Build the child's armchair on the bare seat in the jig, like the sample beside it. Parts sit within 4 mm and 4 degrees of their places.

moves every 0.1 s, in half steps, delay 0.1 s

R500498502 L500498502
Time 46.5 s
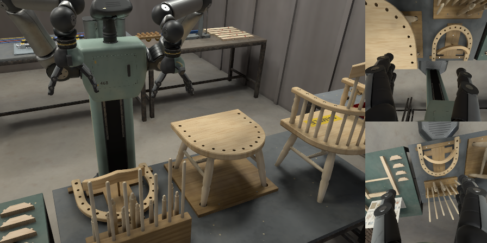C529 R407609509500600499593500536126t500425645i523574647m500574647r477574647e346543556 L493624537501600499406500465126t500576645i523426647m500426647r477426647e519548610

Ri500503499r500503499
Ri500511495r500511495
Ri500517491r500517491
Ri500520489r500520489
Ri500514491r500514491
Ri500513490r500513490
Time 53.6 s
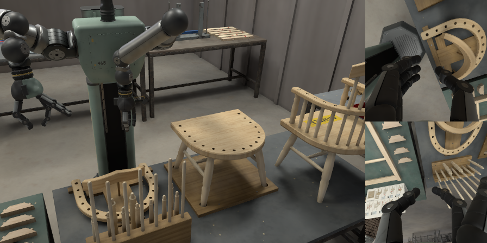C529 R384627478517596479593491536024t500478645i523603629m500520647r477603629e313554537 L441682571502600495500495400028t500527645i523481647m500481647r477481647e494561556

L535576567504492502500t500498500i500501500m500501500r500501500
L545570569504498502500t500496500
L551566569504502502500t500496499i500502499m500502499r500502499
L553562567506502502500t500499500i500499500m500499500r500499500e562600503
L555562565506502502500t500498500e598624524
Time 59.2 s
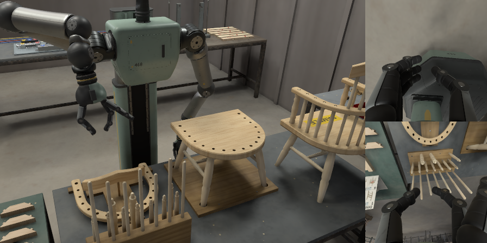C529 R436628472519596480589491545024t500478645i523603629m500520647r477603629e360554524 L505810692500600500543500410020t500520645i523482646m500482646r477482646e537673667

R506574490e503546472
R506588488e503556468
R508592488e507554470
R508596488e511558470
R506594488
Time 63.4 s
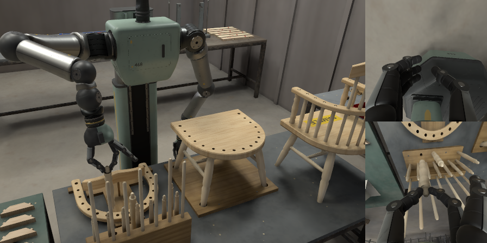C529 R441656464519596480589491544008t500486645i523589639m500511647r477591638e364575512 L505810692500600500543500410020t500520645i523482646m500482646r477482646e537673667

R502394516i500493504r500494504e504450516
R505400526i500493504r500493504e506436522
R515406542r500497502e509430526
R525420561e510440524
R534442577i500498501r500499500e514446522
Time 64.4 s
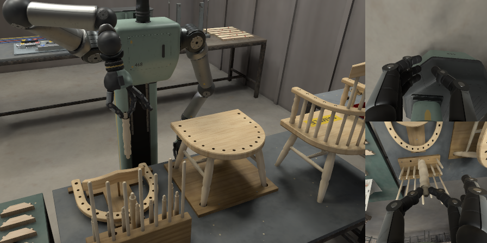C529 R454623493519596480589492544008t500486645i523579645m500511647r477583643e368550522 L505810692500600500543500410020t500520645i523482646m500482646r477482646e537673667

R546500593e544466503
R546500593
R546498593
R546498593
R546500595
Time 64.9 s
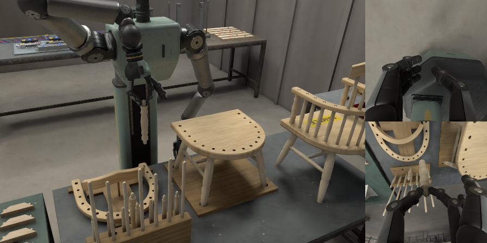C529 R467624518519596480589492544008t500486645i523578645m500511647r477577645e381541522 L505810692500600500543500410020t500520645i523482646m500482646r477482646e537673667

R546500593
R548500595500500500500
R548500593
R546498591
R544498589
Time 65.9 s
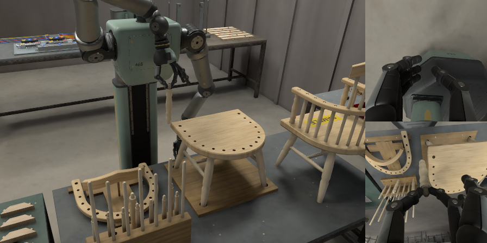C529 R488624561518596480589492545008t500486645i523578645m500511647r477577645e419527533 L505810692500600500543500410020t500520645i523482646m500482646r477482646e537673667

hold
hold
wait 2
R496500500
hold
hold
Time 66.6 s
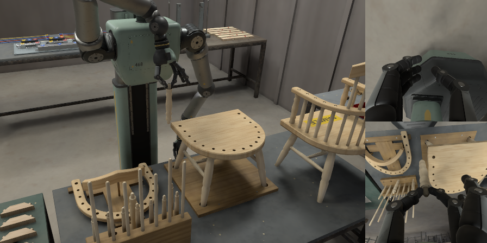C529 R488624561519596480589492545008t500486645i523578645m500511647r477577645e419527532 L505810692500600500543500410020t500520645i523482646m500482646r477482646e537673667

hold
R514502508
R532504517e536496517
R546506523e550496523
R551508527e556500521
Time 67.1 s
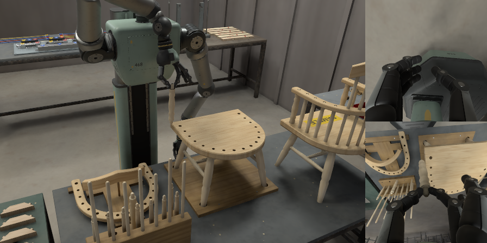C529 R491625563519596480589492545008t500486645i523578645m500511647r477577645e423527534 L505810692500600500543500410020t500520645i523482646m500482646r477482646e537673667

R540510521502500500500e546504515
R524512512
R508516506
R498518502
R496518500500498498500
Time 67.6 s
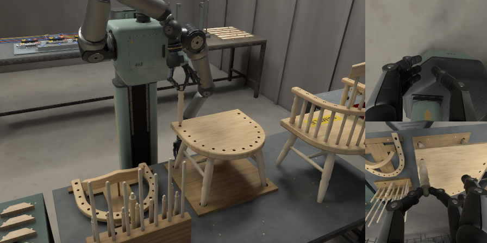C529 R501629567518597481589492544008t500486645i523578645m500511647r477577645e434528538 L505810692500600500543500410020t500520645i523482646m500482646r477482646e537673667

R498518502
R498510502
hold
hold
hold
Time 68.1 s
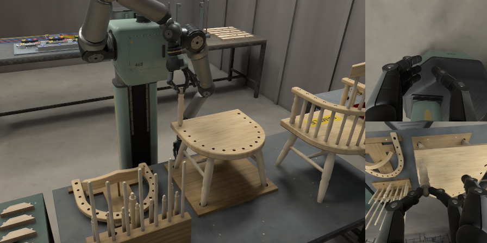C529 R501632567519596481589491545008t500486645i523578645m500511647r477577645e436529537 L505810692500600500543500410020t500520645i523482646m500482646r477482646e537673667

hold
R498508500
R498516500t500507497m500489495
R498516500t500502499m500496499
R498514500t500499500m500501500
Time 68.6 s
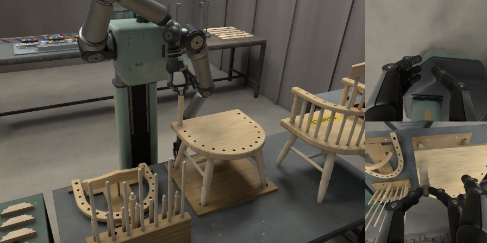C529 R501635567519596481589491545008t500486645i523578645m500512647r477577645e437530536 L505810692500600500543500410020t500520645i523482646m500482646r477482646e537673667

hold
R496500502t500499500m500501500
Rt500499500
Rt500497500m500503500
Rt500492499i500508496m500507499r500508496
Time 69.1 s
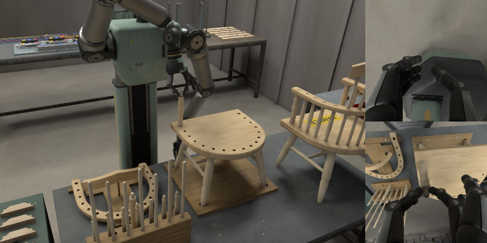C529 R501636567519596481589491545012t500484645i523578645m500513647r477577645e439531536 L505810692500600500543500410020t500520645i523482646m500482646r477482646e537673667

R498496500t500493500i500514492r500514492
R498480500t500496500i500514492r500514492
R496460498i500513491m500502500r500516490
R490446490i500511492r500512491e458476507
R480444478t500502500i500510492m500499500r500510492
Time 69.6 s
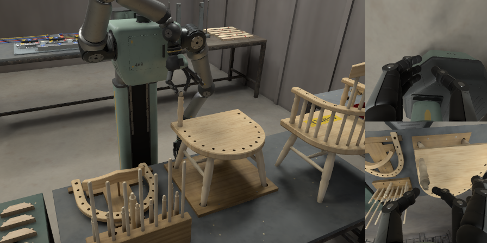C529 R501630567519596481589491545024t500478645i523594636m500520647r477595635e436530536 L505810692500600500543500410020t500520645i523482646m500482646r477482646e537673667

R463462449t500503499i500506495m500496499r500505496
R448484423t500501500i500504497m500499500r500504497
R440498411t500503499i500501499m500496499r500501500
R438502409t500500501i500501499m500501500r500501500e409520464
R438502411
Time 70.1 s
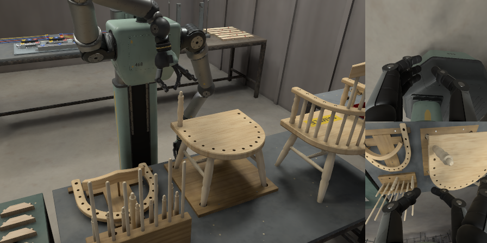C529 R489624548519596482589491545019t500480645i523602629m500517646r477603629e415529529 L505810692500600500543500410020t500520645i523482646m500482646r477482646e537673667

R440500413
R440500411
R440500411
R440498409t500500499e420530492
R440500411e426528501
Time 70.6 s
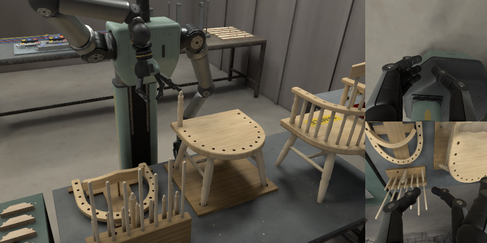C529 R473624523519596482589491545021t500480646i523602629m500519646r477603629e390538521 L505810692500600500543500410020t500520645i523482646m500482646r477482646e537673667

R440498413
R440500413
R442500411
R440500411
R442500413e462524505
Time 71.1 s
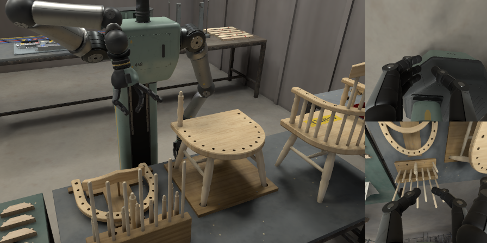C529 R457624498519596482589491545021t500480645i523602629m500519646r477603629e371548521 L505810692500600500543500410020t500520645i523482646m500482646r477482646e537673667

R442500411
R444504413
R444512413
R444524413
R448534415e494520492
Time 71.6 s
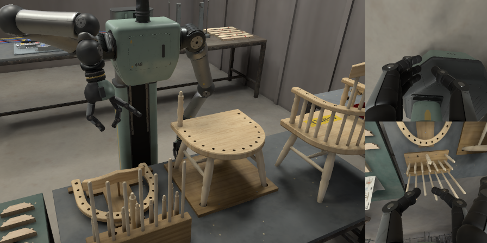C529 R442626476519596481589491545021t500480645i523602629m500519646r477603629e363556521 L505810692500600500543500410020t500520645i523482646m500482646r477482646e537673667

R456548421e502520488
R461562427e504526484
R471576437e504544476
R479584448e505556472
R485596458e505564472
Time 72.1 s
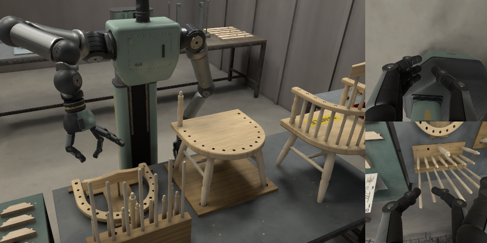C529 R431641454519596481589491545021t500480645i523602629m500519646r477603629e363564517 L505810692500600500543500410020t500520645i523482646m500482646r477482646e537673667

R493600468
R498602476
R504602484
R506598488
R506588490e514548484
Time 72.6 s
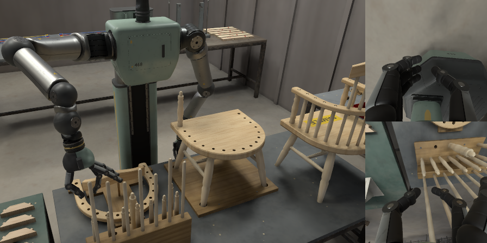C529 R429672444519596481589491545021t500480645i523602629m500519646r477603629e366578510 L505810692500600500543500410020t500520645i523482646m500482646r477482646e537673667

R504568494
R502542496
R502518500
R502504502
hold
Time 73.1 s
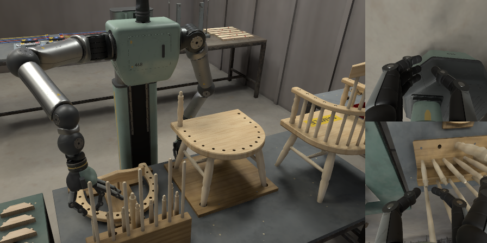C529 R430685442519596481589491545021t500480645i523602629m500519646r477603629e370587507 L505810692500600500543500410020t500520645i523482646m500482646r477482646e537673667

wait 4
R502496504
hold
R500498502
hold
R500500502
R502508498
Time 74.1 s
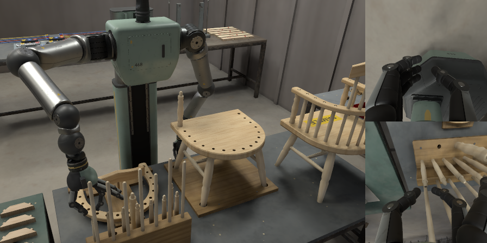C529 R430685443519596481589491545021t500480645i523602629m500519646r477603629e370587507 L505810692500600500543500410020t500520645i523482646m500482646r477482646e537673667

R502518494
R502524494498502500500
R504524496t500501500m500499500
R502522500
R500518500t500504499i500498502m500494498r500497503
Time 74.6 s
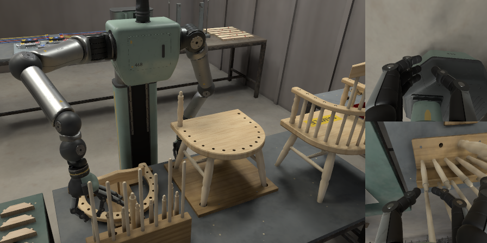C529 R431691441519596480589492544021t500480645i523602629m500519646r477603629e372590506 L505810692500600500543500410020t500520645i523482646m500482646r477482646e537673667

R500510500500500500500t500502500i500501500m500498500r500500501
R500504502t500504501m500497501
Rt500503501i500501500m500498502
Rt500504501m500497501r500501499
Rt500505500m500495500
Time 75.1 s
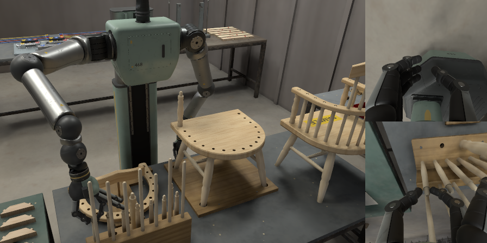C529 R431694441519596480589492544014t500483645i523603628m500515647r477601630e372591505 L505810692500600500543500410020t500520645i523482646m500482646r477482646e537673667

R500494502t500506500m500494500
R500480502t500506500m500494500
R500460502t500503498i500501499m500495497r500501499
R500438504t500506497i500499501m500490495r500499501
R498422506t500508495i500495504m500485492r500495504
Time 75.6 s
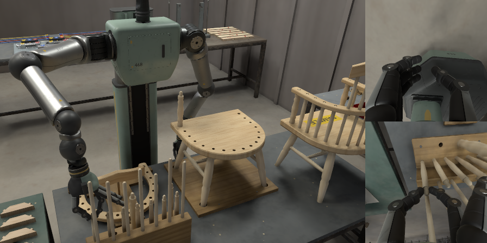C529 R431688441519596480589492544007t500487646i523601631m500512647r477601631e371589506 L505810692500600500543500410020t500520645i523482646m500482646r477482646e537673667

R498408508i500493506m500487494r500492506e490458510
R498398508t500509496i500492506m500486494r500493506e492450512
R498390510i500494505r500494505
R498390510i500494504r500493504
R498392510i500494504
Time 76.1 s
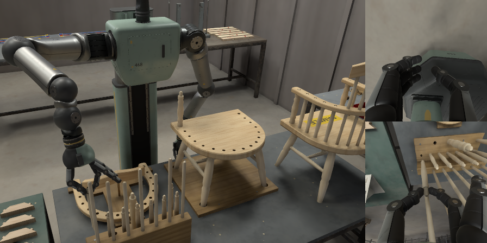C529 R430661443519596480589492544006t500487645i523592638m500511646r477593637e367578509 L505810692500600500543500410020t500520645i523482646m500482646r477482646e537673667

R500394512r500497502
R506394520i500496503
R513400532e506446516
R525412551e506438522
R537430567i500502499e506442524
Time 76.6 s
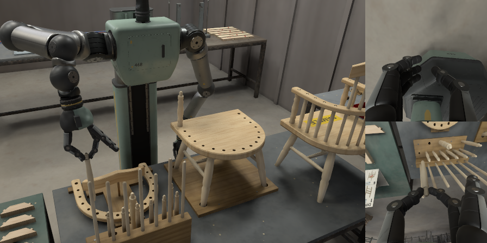C529 R432633449519596480589492544006t500487645i523586642m500511646r477586642e366567514 L505810692500600500543500410020t500520645i523482646m500482646r477482646e537673667

R546456579e504460518
R554474587e504472512
R554490589e510470512
R556498591e514470510
R558500593e520476502
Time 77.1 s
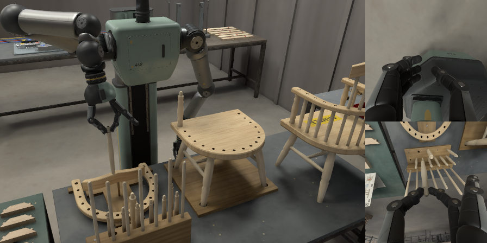C529 R445625471519596480589492544006t500487645i523587641m500511646r477586642e366555519 L505810692500600500543500410020t500520645i523482646m500482646r477482646e537673667

R558500593e526480499
R558500593
R556498591
R556498591
R558500593e556468499
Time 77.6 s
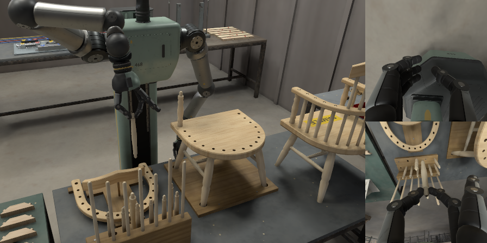C529 R461625496519596480589492544006t500487645i523587641m500511646r477586642e374549519 L505810692500600500543500410020t500520645i523482646m500482646r477482646e537673667

R558500593e562464503
R556498591500500500500
R554498591
R556500591
R556500591e582470516
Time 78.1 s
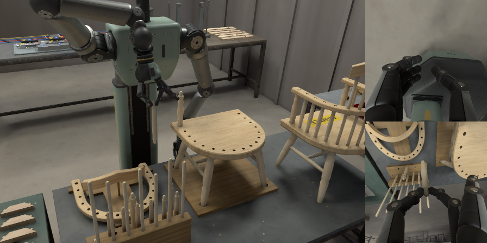C529 R477626522518596479589492544006t500487645i523587641m500511646r477587642e392540520 L505810692500600500543500410020t500520645i523482646m500482646r477482646e537673667

R556500589e584470524
R556498591e586474526
R552498587e583480528
R543500571e568484525
R529500551
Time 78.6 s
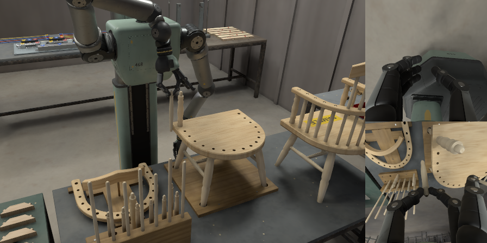C529 R493626546518596480589492544006t500487645i523587641m500511646r477587642e416532526 L505810692500600500543500410020t500520645i523482646m500482646r477482646e537673667

R512498524
R500498506
hold
hold
hold
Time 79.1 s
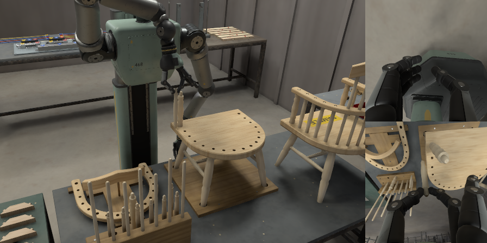C529 R495626551518596480589492544006t500487645i523587641m500511646r477587642e422531529 L505810692500600500543500410020t500520645i523482646m500482646r477482646e537673667

hold
hold
R496500500
hold
hold
hold
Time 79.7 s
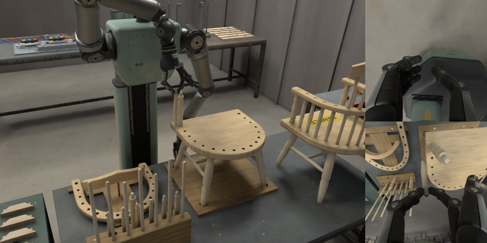C529 R495626551518596480589492544006t500487645i523587641m500511646r477587642e422531529 L505810692500600500543500410020t500520645i523482646m500482646r477482646e537673667

R512500508
R528502515
R540506521
R544508523500500502500
R532510519
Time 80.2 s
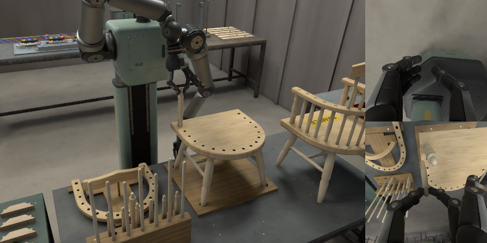C529 R502627554518596480589492544006t500487645i523587641m500511646r477587642e429531531 L505810692500600500543500410020t500520645i523482646m500482646r477482646e537673667

R516512510
R502514504
R498518500
R498518500e508504500
R498516502
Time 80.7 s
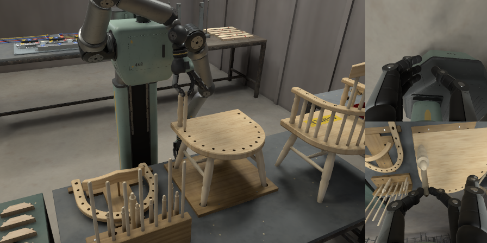C529 R506632556517597480589493544006t500487645i523587641m500511646r477587642e436533532 L505810692500600500543500410020t500520645i523482646m500482646r477482646e537673667

R496508502
hold
R496500500
hold
hold
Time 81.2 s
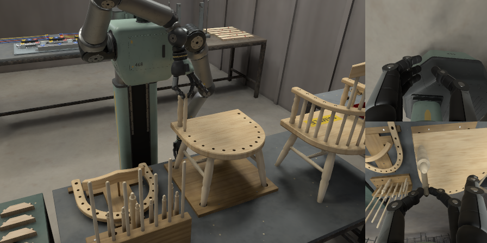C529 R506634556517596480589493544006t500487645i523587641m500511646r477587642e437534532 L505810692500600500543500410020t500520645i523482646m500482646r477482646e537673667

R498504502
R498512502t500506498m500489496
R496514500t500502500i500501500m500496499r500501500
R496512500t500499500m500501500
hold
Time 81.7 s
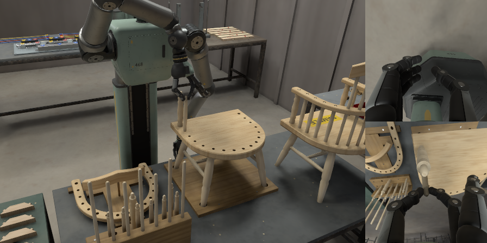C529 R506636556517597480589493544007t500487645i523587641m500512647r477587642e438535531 L505810692500600500543500410020t500520645i523482646m500482646r477482646e537673667

Rt500499499
Ri500499501m500501500
Rt500497500i500499501m500503500r500501500
Rt500493500i500505497m500506499r500505497
R498496500t500495500i500508494r500510493
